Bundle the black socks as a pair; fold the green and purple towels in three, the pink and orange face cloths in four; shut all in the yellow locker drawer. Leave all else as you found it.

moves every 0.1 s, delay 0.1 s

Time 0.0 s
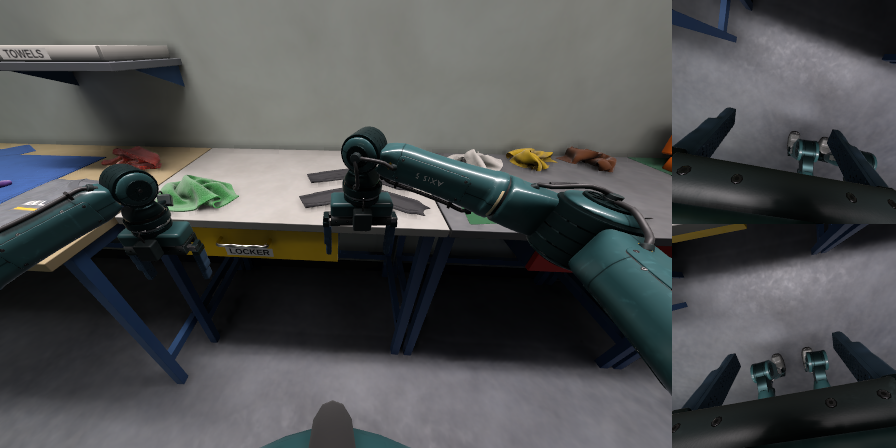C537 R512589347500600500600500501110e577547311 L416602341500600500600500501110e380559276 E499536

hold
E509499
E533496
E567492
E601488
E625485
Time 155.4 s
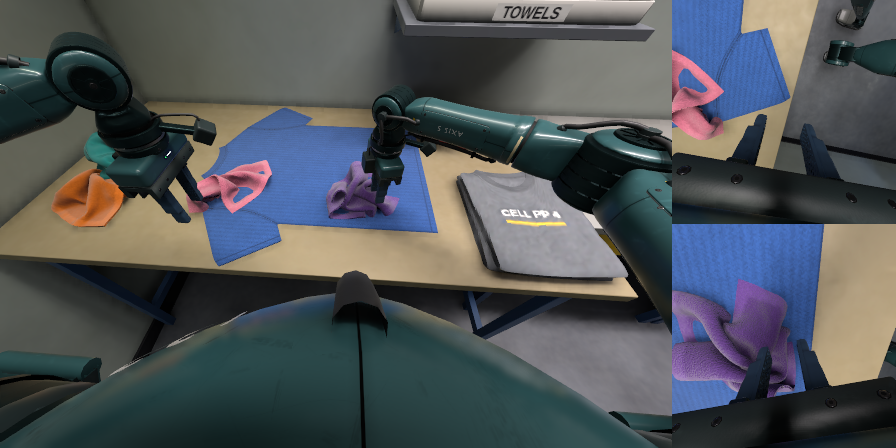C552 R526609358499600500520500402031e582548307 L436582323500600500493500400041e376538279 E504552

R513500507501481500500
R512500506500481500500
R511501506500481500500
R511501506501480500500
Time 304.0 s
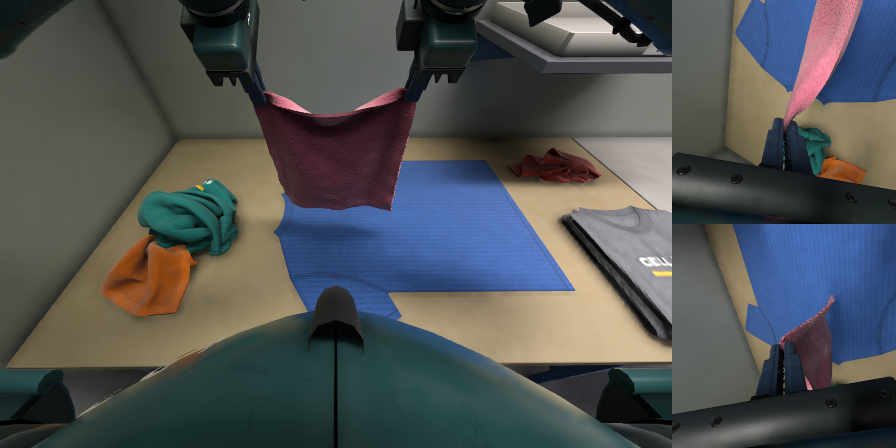C550 R529541349500588547501547412004e596520303 L471542349500589546500546411004e404521302 E500550

hold
hold
hold
hold
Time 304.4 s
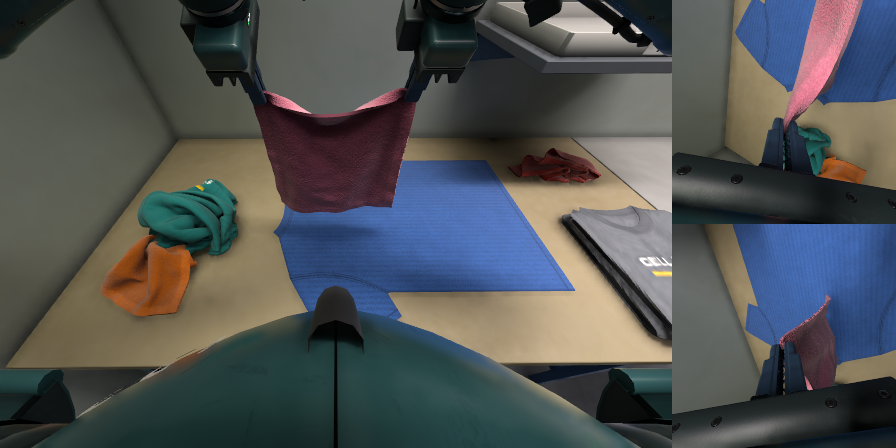C550 R529541349500588547501547412004e596520303 L471542349500589546500546411004e404521302 E500550

hold
hold
hold
hold
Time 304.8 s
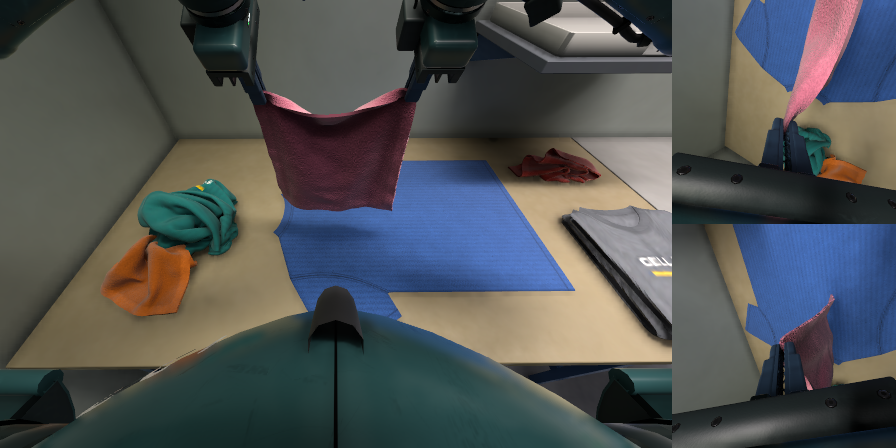C550 R529541349500588547501547412004e596520303 L471542349500589546500546411004e404521302 E500550

hold
hold
hold
hold
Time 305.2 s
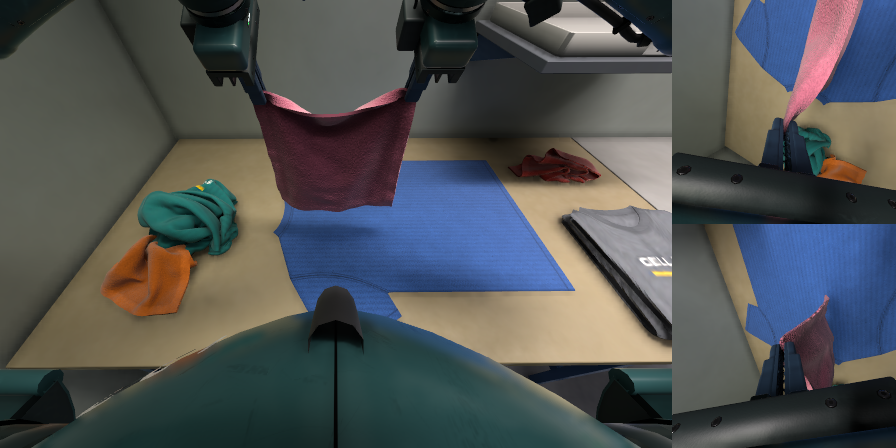C550 R529541349500588547501547412004e596520303 L471542349500589546500546411004e404521302 E500550

hold
hold
hold
hold
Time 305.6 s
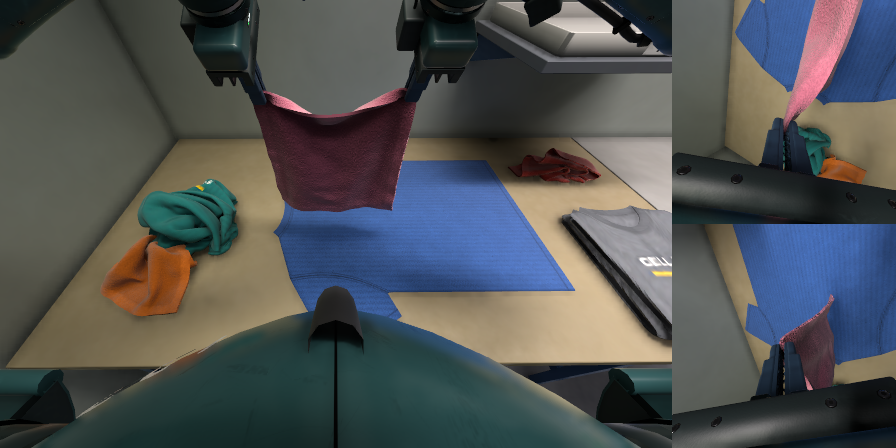C550 R529541349500588547501547412004e596520303 L471542349500589546500546411004e404521302 E500550

hold
hold
hold
hold
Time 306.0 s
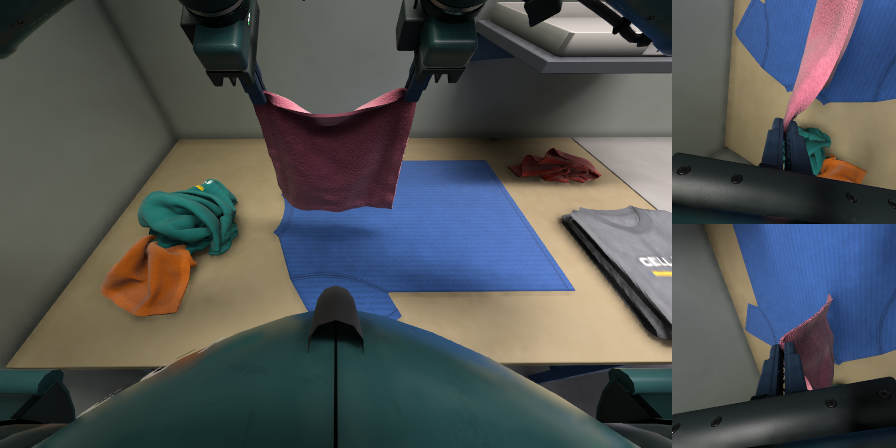C550 R529541349500588547501547412004e596520303 L471542349500589546500546411004e404521302 E500550

B499498500
B498496500
B498493500
B497490500
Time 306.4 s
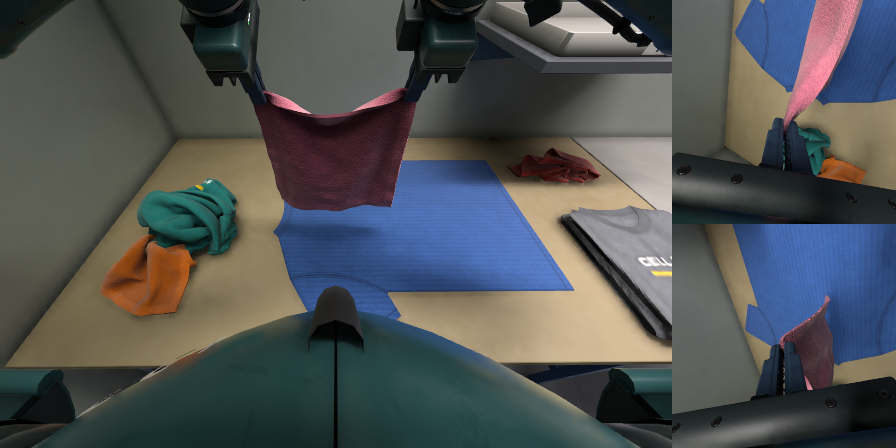C551 R529541349500588547501547412004e596520303 L471542349500589546500546411004e405521302 E500550

B496487500
B495484500
B494481500
B493479500
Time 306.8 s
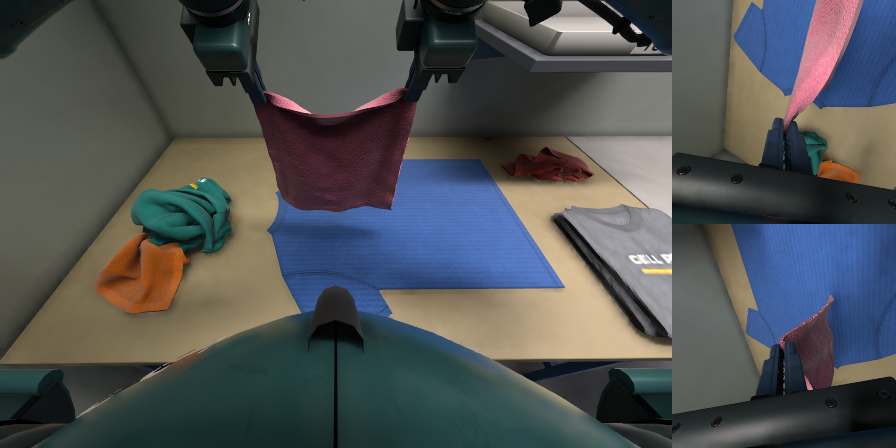C550 R529541349500588547501547412004e596520303 L471542349500589546500546411004e405521302 E500550

B493477500
B492474500
B491471500
B490469500
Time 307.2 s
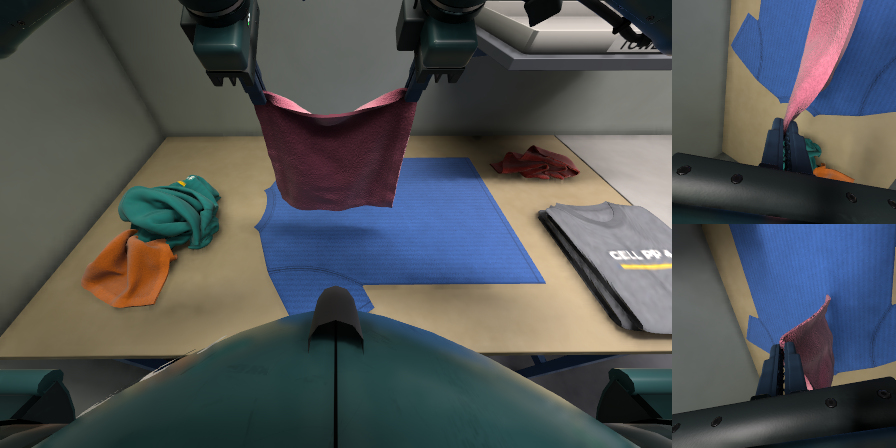C550 R529541349500588547501547412004e596520303 L471542349500589546500546411004e405521302 E500550

B490467500
B490466500
B489464500
B488463501
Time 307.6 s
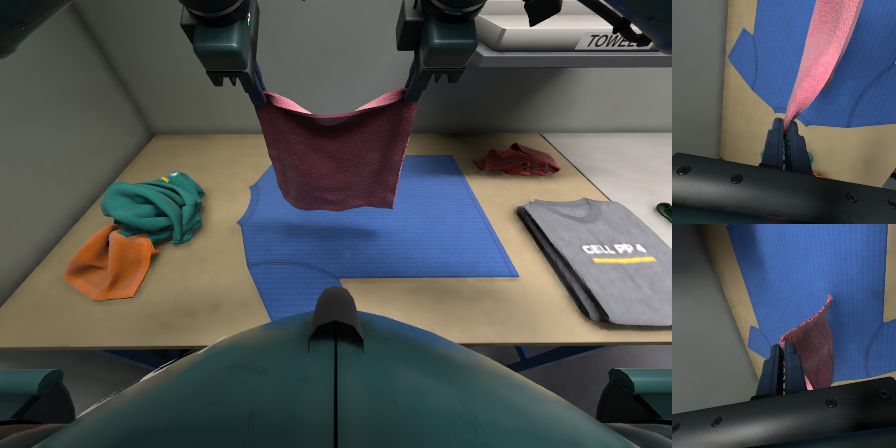C550 R529541349500588547501547412004e596520303 L471542349500589546500546411004e405521302 E500550

B488461501
B488460500
B487459500
B487458500
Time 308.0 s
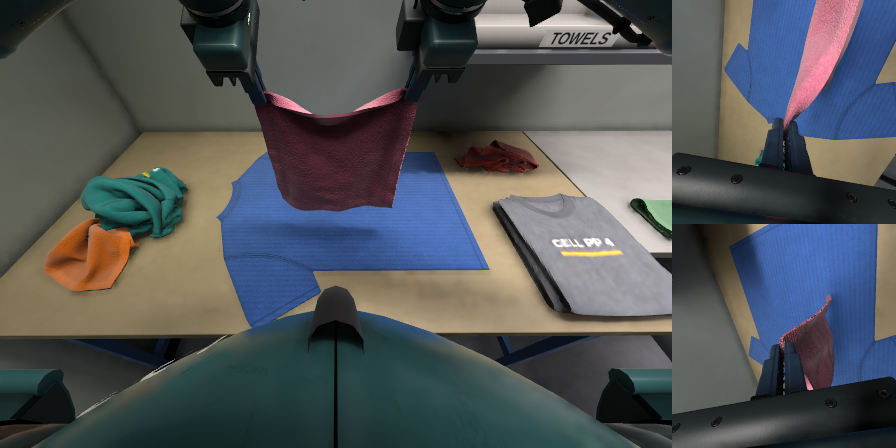C550 R529541349500588547501547412004e596520303 L471542349500589546500546411004e405521302 E500550

B487458500
B487459500
L500500501 B487459500
B487459500
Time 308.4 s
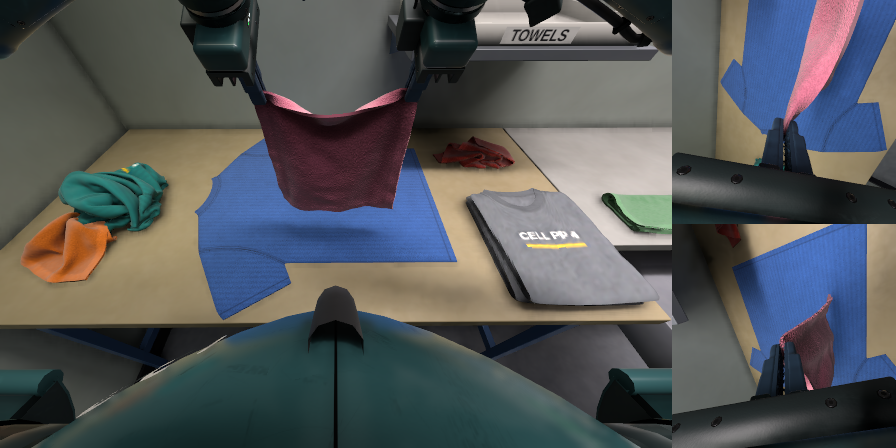C550 R529541349500588547501547412004e596520303 L471542349500589546500546411004e404521302 E500550

B487458500
B487460500
B488461500
B488462500
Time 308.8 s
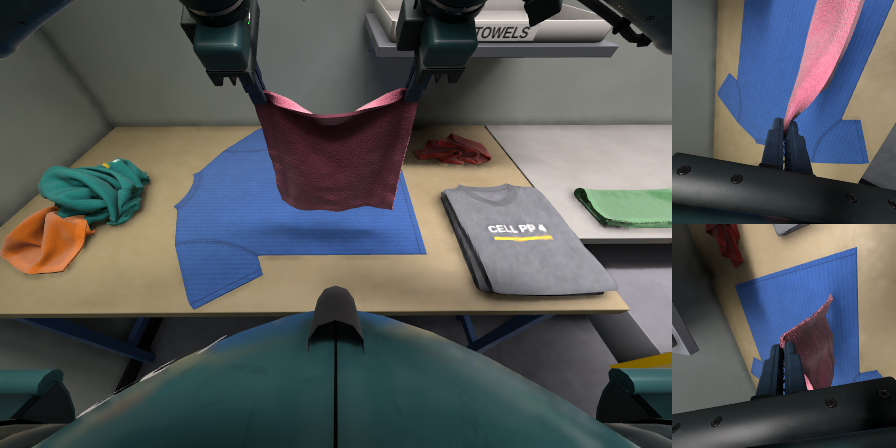C550 R529541349500588547501547412004e596520303 L471542349500589546500546411004e404521302 E500550

B489464500
B489465500
B490467500
B490469501
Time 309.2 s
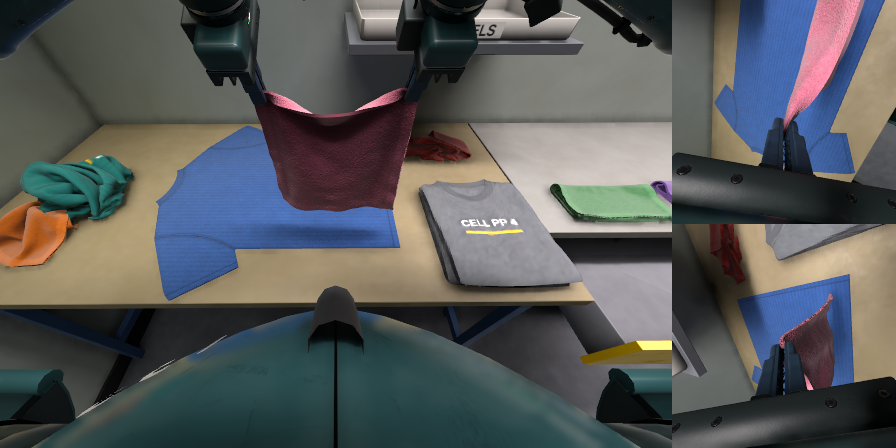C550 R529541349500588547501547412004e596520303 L471542349500589546500546411004e404521302 E500550

B491471501
B492474500
B493476500
B493478500
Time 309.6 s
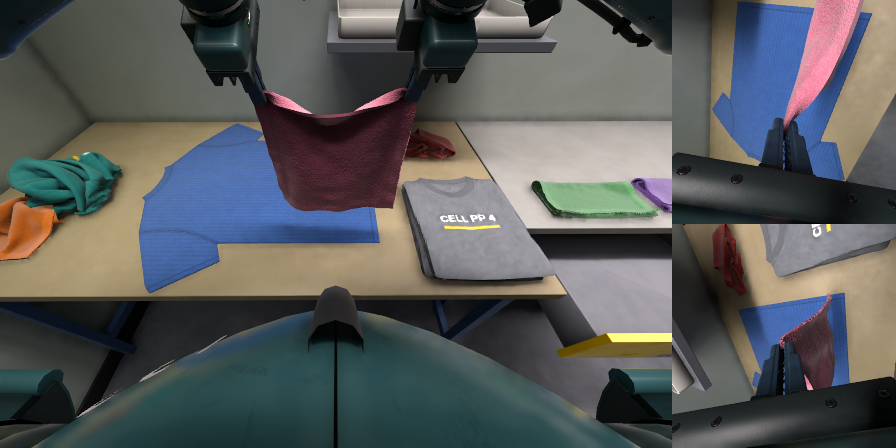C550 R529541349500588547501547412004e596520303 L471542349500589546500546411004e404521302 E500550

B494481500
B495484500
B496487500
B497489500
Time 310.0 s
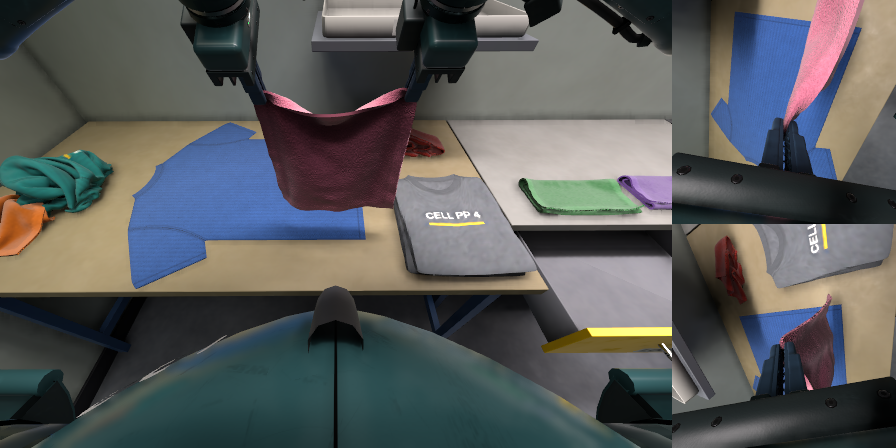C550 R529541349500588547501547412004e596520303 L471542349500589546500546411004e404521302 E500550

B498492500
hold
hold
hold
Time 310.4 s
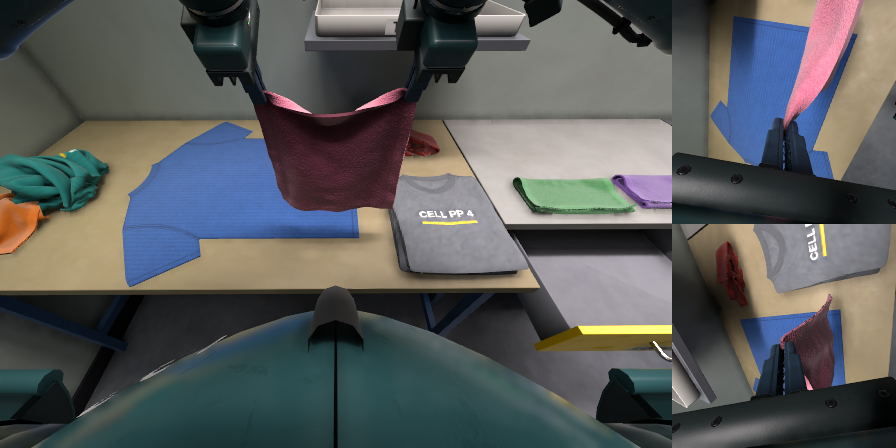C550 R529541349500588547501547412004e596520303 L471542349500589546500546411004e404521302 E500550

hold
hold
R500500502 L500500502
R499503514 L497503514
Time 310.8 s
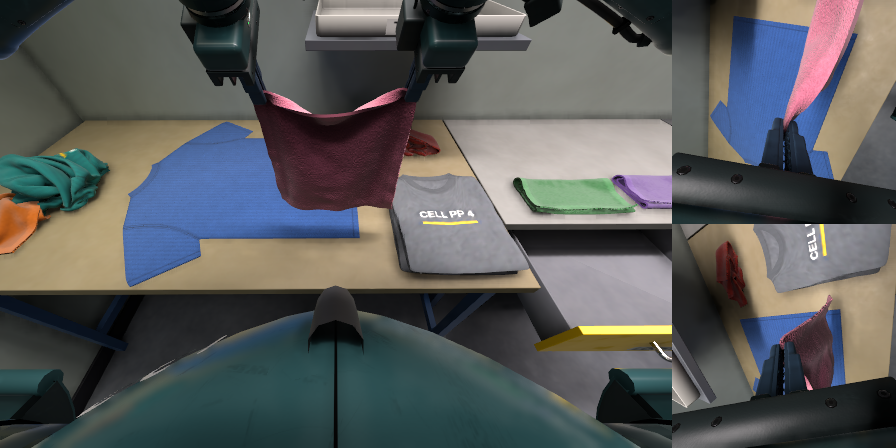C550 R529541349500588547501547412004e596520303 L471542349500589546500546411004e404521302 E500550

R498507527 L495506527
R498510533 L495509532
R499511531 L495511530
R499513525 L495512524
